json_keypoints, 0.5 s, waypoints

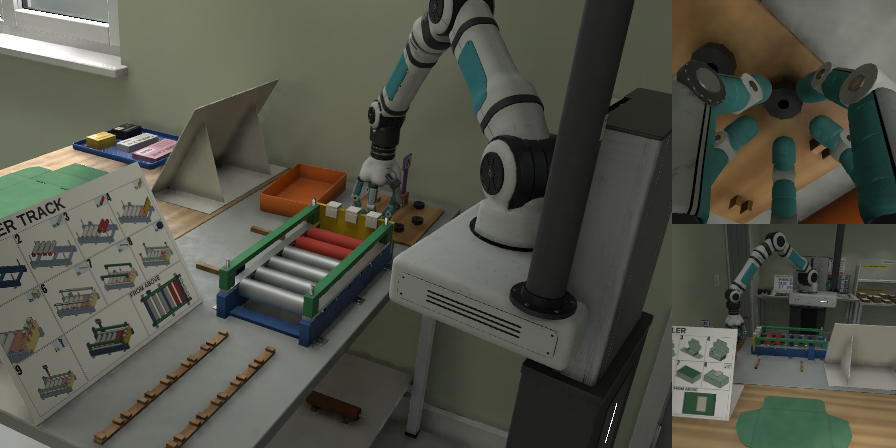R 526 -346 46, 0 0 -100, 100 -4 0, 39, tips 0 -27 147, 26 -9 147, 16 22 147, -16 22 147, -26 -9 147. Base. Camera -289 1046 756, 51 -75 -42, -81 -58 7
{"arm": {"points": [526.3, -345.4, 166.4, 496.9, -344.7, 46.4, 555.6, -347.0, 46.3], "thumb": [0.0, -27.4, 146.7], "index": [26.0, -8.6, 146.6], "middle": [16.2, 22.1, 146.8], "ring": [-16.1, 22.2, 146.5], "little": [-26.3, -8.7, 146.7]}, "base": [0.0, 0.0, 0.000]}

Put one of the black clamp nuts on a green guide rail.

{"arm": {"points": [525.6, -345.8, 146.5, 496.1, -345.1, 26.6, 554.9, -347.3, 26.5], "thumb": [0.0, -27.3, 146.7], "index": [25.8, -8.6, 147.0], "middle": [16.0, 22.3, 147.1], "ring": [-16.0, 22.0, 146.9], "little": [-26.5, -8.1, 147.1]}}
